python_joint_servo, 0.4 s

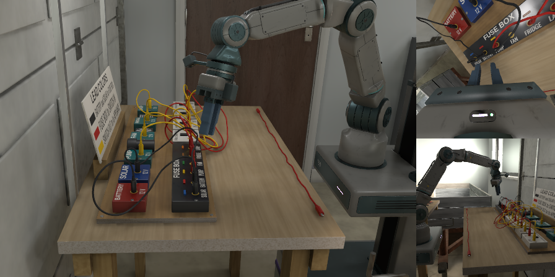R joints -46 30 -26 75 23 62 47, 598 328 940, 21 23 -95, -47 -82 -31, 22. Torso joints 329. Base. Camera 672 1223 1266, -8 -93 -36, -100 7 3
arm.servo_j([-0.805, 0.529, -0.461, 1.307, 0.396, 1.077, 0.826])
arm.gripper.move(0.022)
torso.move(0.329)
base.move(0.000, 0.000, 0.000)

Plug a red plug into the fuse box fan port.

arm.servo_j([-0.828, 0.415, -0.424, 1.503, 0.540, 1.051, 0.990])
